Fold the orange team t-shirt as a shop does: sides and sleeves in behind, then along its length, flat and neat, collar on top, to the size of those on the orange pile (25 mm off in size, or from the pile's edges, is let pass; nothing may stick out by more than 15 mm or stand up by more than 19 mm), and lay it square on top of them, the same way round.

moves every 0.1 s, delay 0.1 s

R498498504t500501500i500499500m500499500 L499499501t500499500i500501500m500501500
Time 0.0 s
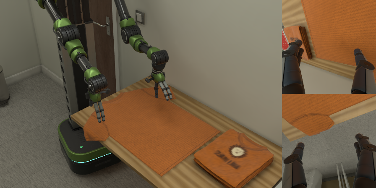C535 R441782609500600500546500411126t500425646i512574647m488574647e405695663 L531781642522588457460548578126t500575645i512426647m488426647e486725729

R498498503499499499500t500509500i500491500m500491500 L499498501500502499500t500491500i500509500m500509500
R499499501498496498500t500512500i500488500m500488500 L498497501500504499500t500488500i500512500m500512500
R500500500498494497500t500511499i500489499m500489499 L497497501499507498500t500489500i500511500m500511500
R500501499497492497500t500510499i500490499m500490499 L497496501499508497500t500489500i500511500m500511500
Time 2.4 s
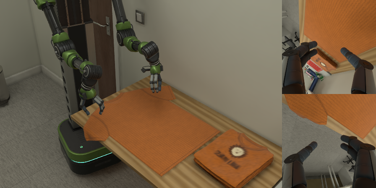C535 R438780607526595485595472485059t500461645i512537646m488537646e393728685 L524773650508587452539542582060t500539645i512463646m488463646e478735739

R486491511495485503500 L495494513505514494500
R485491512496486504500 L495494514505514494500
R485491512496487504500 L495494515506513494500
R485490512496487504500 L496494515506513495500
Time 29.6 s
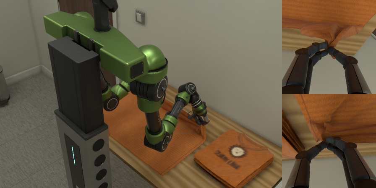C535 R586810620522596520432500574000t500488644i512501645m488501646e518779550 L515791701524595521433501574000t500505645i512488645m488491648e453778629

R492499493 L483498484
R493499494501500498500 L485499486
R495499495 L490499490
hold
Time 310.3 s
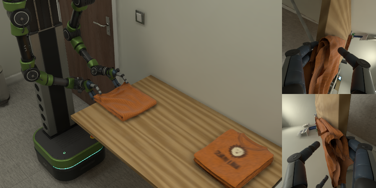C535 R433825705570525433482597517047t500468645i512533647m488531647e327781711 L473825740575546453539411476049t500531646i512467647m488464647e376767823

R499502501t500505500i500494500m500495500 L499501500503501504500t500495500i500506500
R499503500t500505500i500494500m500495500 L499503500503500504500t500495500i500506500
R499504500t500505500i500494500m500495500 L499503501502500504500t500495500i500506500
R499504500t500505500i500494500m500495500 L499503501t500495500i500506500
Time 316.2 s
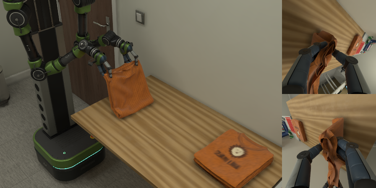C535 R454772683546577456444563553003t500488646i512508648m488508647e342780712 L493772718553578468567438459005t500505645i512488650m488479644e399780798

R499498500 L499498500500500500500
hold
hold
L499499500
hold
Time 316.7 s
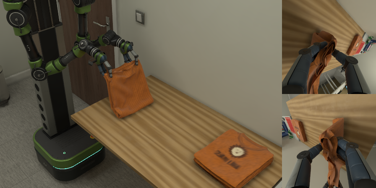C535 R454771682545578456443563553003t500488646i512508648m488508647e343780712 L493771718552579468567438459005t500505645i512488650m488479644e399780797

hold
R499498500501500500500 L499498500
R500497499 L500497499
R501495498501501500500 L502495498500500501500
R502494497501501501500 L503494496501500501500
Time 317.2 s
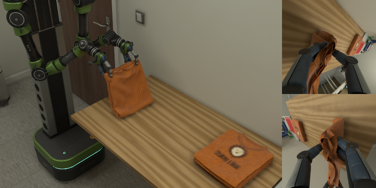C535 R454771682545578457443563553003t500488646i512508648m488508647e343780712 L493771718552579468567438459005t500505645i512488650m488479644e400780797

R504492496 L504492495501500502500
R504491494501501502500 L504491495
R505488493502501502500 L505488494501499502500
R506487493502501502500 L505487494501499502500
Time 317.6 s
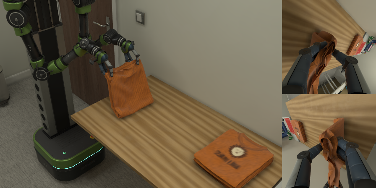C535 R456768681544579457443561555003t500488646i512508648m488508647e346779712 L495769716551580469568440458005t500505645i512488650m488479644e403781794

R507485492502501502500 L506485492501499502500
R508484491503501502500 L507484491502499503500
R508483490503501503500 L508483490502499503500
R508481490503501503500 L509481490502499503500
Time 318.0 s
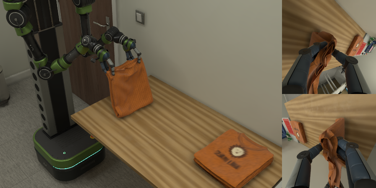C535 R458764678541581459442558557003t500488646i512508648m488509647e353778712 L497764714549582471571443458005t500505645i512488650m488479644e409781788

R509479489503502503500 L509480489502499503500
R509478489503502503500 L510479489502499503500
R510477488503502503500 L510477489502499504500
R510476488504502504500 L510476488502499504500
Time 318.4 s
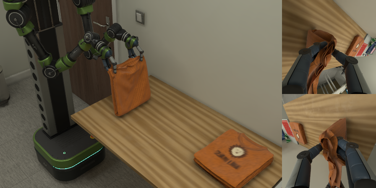C535 R462758674537584461441554560003t500488646i512508648m488509647e362775710 L501758710546584473573446458005t500505645i512488650m488479644e417781779

R510475487504502504500 L509474487502499504500
R509473486504502503500 L509473486502500504500
R506471483503503503500 L507471484502500504500
R504469481503503502500 L505470482502500503500
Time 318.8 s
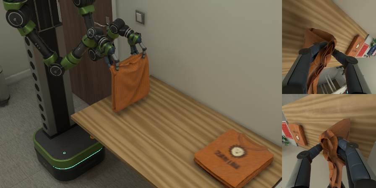C535 R465750670533587464440549564003t500488646i512508648m488509647e372770708 L504751706543587475576451457004t500504645i512487650m488479645e428778768

R501469478503503502500 L501469479502500503500
R499470477503503503500 L499469477502500503500
R496472476503504503500 L496471476502500504500
R494475476503504503500 L494474476502500504500
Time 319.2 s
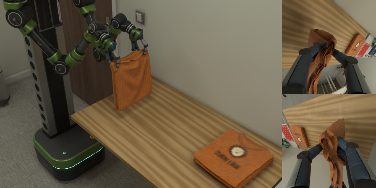C535 R466741663529589466441545567003t500488646i512508648m488509647e382764704 L505741699539589478578455456004t500504645i512487650m488478645e437772756

R491479476502504502500 L491478475502501503500
R489482476502504501500 L489481475
R485485474501504501500 L485484474501502501500
R482486472501505501500 L482486472500502501500
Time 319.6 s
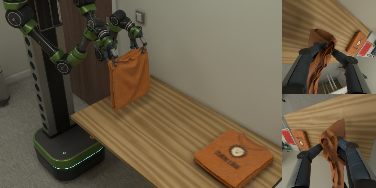C535 R464735655526591467443541571003t500488646i512508648m488509647e387760699 L503735691536591479579458455004t500504645i512487650m488478645e442766746

R480488471501505501500 L480487471500502501500
R479489471501505501500 L478489470500502501500
R478491472501504500500 L478491472501502501500
R478493474501504501500 L477493473501503501500
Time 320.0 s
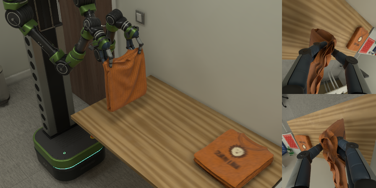C535 R457731646523592467447540575003t500488646i512508648m488509647e388758693 L497731682534591479578460453004t500504645i512487650m488478645e441762739

R478496476501504501500 L478495475
R479497478500504500500 L478497477500503501500
R480498479500503500500 L480498480
R481499481500503500500 L481499481500502500500
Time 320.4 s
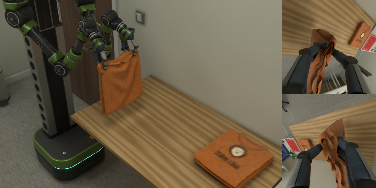C535 R451730638521592467450539577003t500488646i512508648m488509647e387757689 L490730673533592479577461450004t500504645i512487650m488478645e438760733

R482499482500503500500 L482499482500502500500
R482499483 L483499484500502500500
R483499485500502500500 L483499485
R485499487500502500500 L485499487499502500500
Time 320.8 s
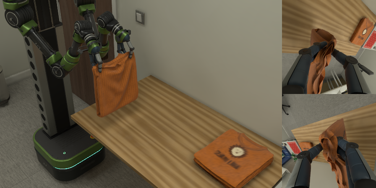C535 R445730632520592467452539579003t500488646i512508648m488509647e384758685 L484730668532592478576461448004t500504645i512487650m488478645e435759730

R487499489500502500500 L486499488
R488499490499502500500 L488499490500502500500
R489499491499502500500 L490499492
R491499493 L491499493
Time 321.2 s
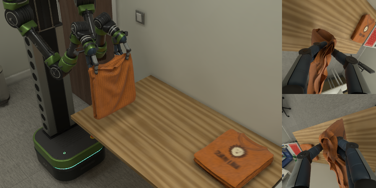C535 R441730628520592466453539579003t500488646i512508648m488509647e383759683 L481730664532592478576461447004t500504645i512487650m488478645e432758729

R492499494500501500500 L493499495
R494499496 L494499496
hold
hold
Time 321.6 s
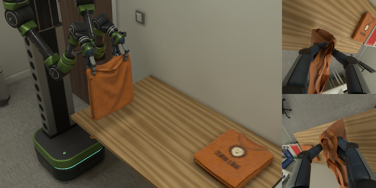C535 R439730626519592466454539580003t500488646i512508648m488509647e381759682 L478730661532592478575461447004t500504645i512487650m488478645e431758728

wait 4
L499498502
R499498502
hold
hold
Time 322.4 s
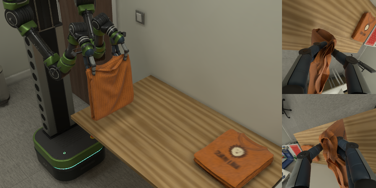C535 R439730626519592466454539580003t500488646i512508648m488509647e381759681 L478730661532592478575461447004t500504645i512487650m488478645e431758727

hold
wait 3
B500496503
B501488509
B501480516
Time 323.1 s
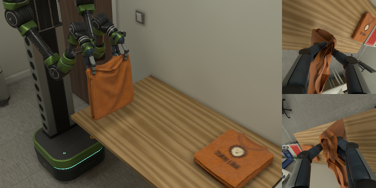C535 R439730626519592466454539580003t500488646i512508648m488509647e381759681 L478730662532592478575461447004t500504645i512487650m488478645e431758727

B501471522
B502463528
B503456533
B504450538
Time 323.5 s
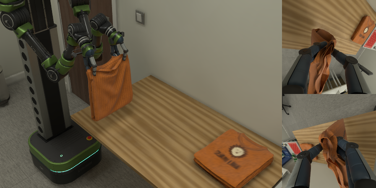C535 R439729623521592467449539576003t500488646i512508648m488509647e378759674 L476730661533592480579461452004t500504645i512487650m488478645e424758723

B505445543
B505440547
B505437549
B505435550
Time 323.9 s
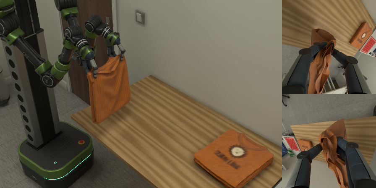C535 R441730617525592470439539569003t500488646i512508648m488509647e374759660 L472730659535592484584461462004t500504645i512487650m488478645e413758715

B506433551
B506433552
B506435551
B505437549
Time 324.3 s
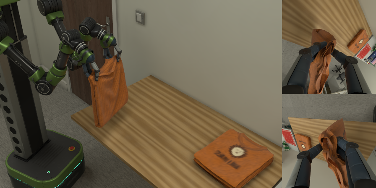C535 R443729609530592475429539559003t500488646i512508648m488509647e371759642 L467730656538592490589461476004t500504645i512487650m488478645e401758702

B505440546
Lt500481490 B505445543
B504451538
B503457533
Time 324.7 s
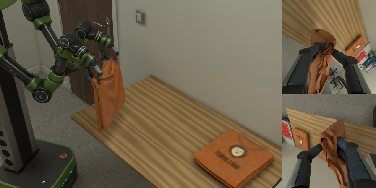C535 R447730604533592479422539550003t500488646i512508648m488509647e370759625 L465730653539592495591461488004t500504645i512487650m488478645e392758689

Li500527488 B502464528
Lm500506498 B501471522
B501480516
B501489509
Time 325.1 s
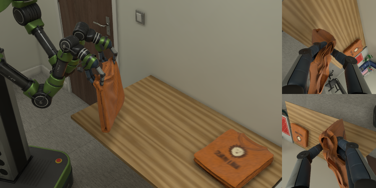C535 R450730600535592482418539542003t500488646i512508648m488509647e371759615 L463730651539592499592461496004t500503645i512487650m488478645e387758680

B500496503
B501497501
B503494503
B504489505
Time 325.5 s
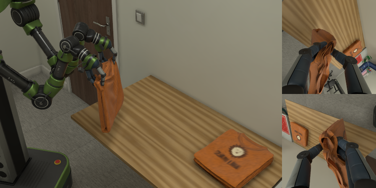C535 R450730599535592483417539540003t500488646i512508648m488509647e372759613 L462730651539592500592461499004t500503645i512487650m488479645e386758678

B505485507
B507481509
B509478511
B510475513
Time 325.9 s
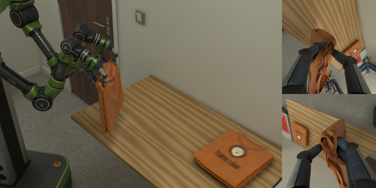C535 R453730596536592484416539538003t500488646i512508648m488509647e374759607 L464730648539592500592461501003t500503645i512487650m488479645e387758673

B511471515
B513467517
B515464518
B516461519
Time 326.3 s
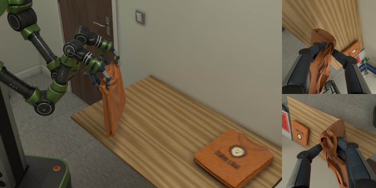C535 R458729590536592485415539534003t500488646i512508648m488509647e379759597 L466730642539592502592461505003t500503645i512487650m488479645e389758664

B517458521
B518455523
B519452525
B521449526
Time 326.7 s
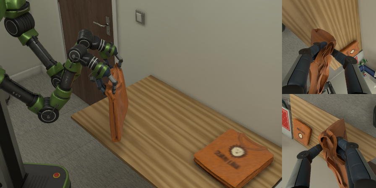C535 R466730580537592488412539529003t500488646i512508648m488509647e386759582 L471730632539592505592461511003t500503645i512487650m488479645e392758650

B522447527
B523444528
B524442529
B525440530
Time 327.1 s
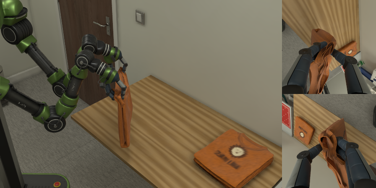C535 R477730569538592491410539521003t500488646i512508648m488509647e397759565 L478730622538592508590461518003t500503645i512487650m488479645e398758632

B525439531
Lt500481490 B526437532
B527435533
B527434534
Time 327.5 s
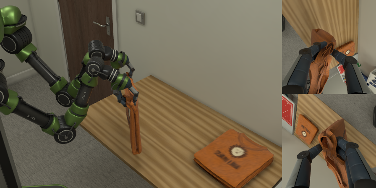C535 R489730558539592494409539514003t500489646i512508648m488509647e412759545 L485730611537592511588461526003t500503645i512487650m488479644e406758612

B528433534
B528432534
B528432535
B529432535
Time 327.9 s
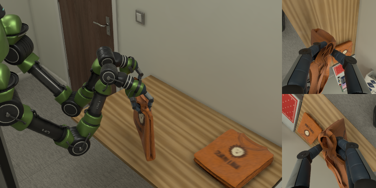C535 R508730545539592499408539503003t500489646i512508648m488509647e430759526 L498730597536592515585461536003t500502645i512487650m488479645e417758592

B529431535
B529431535
B528432535
B528432534
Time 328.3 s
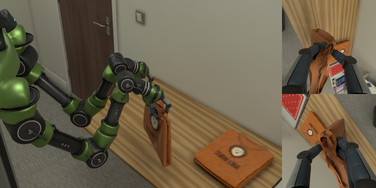C535 R526730536539592503408539493003t500489646i512508648m488509647e451759508 L510730586534592519580461545003t500502645i512487650m488479645e431758572

B528433534
B528434534
B527435533
B526436532
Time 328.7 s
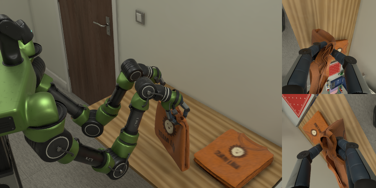C535 R544730528538592507410539483003t500489646i512508648m488509647e473759493 L524730577532592523575461553003t500502645i512487650m488479645e446758554

B526437532
B525439531
B524441530
B523444528
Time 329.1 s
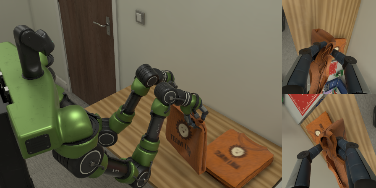C535 R562730523538592511412539474003t500489646i512508648m488509647e495759480 L537730569529592526570461560003t500502645i512487650m488479645e462758539

B523446527
B521448526
B520450525
B519453524
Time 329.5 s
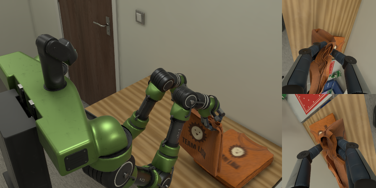C535 R579730520536592514414539467003t500489646i512508648m488509647e515759471 L549730564527592528564461566003t500502645i512487650m488479645e477758527

B518456523
B516460521
B515463519
B514466517
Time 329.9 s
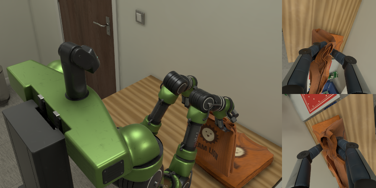C535 R590730518536592516416539462003t500489646i512508648m488509647e531759466 L558730560525592530560461570002t500502645i512486650m488479645e490758519

B512469515
B510473513
B509476512
B508480510
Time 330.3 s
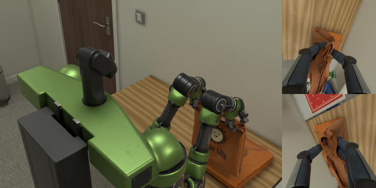C535 R601730517535592518419539457003t500489646i512508648m488509647e543759462 L567730558523592531556461573002t500502645i512486650m488479645e499758513

B507484508
B505488506
B503491505
hold
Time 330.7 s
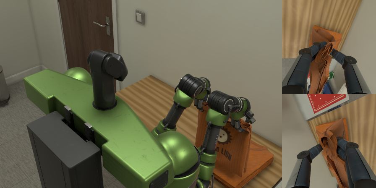C535 R606730517534592519420539455003t500489646i512508648m488509647e550759461 L571730557523592532554461575002t500502645i512486650m488479645e504758511

hold
hold
hold
hold
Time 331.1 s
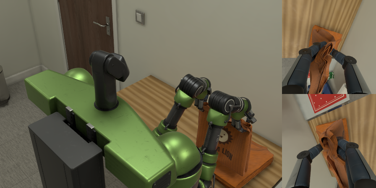C535 R606729517534592519420539455003t500489646i512508648m488509647e551759461 L571730557523592532554461575002t500502645i512486650m488479645e505758510

hold
hold
hold
hold
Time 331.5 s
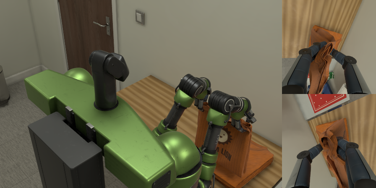C535 R606730518534592519420539455003t500489646i512508648m488509647e551759461 L571730557522592532554461575002t500502645i512486650m488479645e505758510

hold
hold
hold
hold
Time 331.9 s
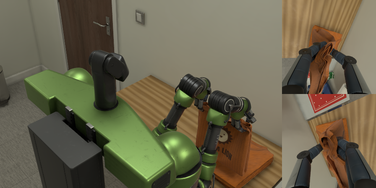C535 R606730518534592519420539455003t500489646i512508648m488509647e551759461 L571730557523592532554461575002t500502645i512486650m488479645e505758510

R497500498 L497500498
R495501496 L495501497
R492502495 L493502496
R491503494 L492502495
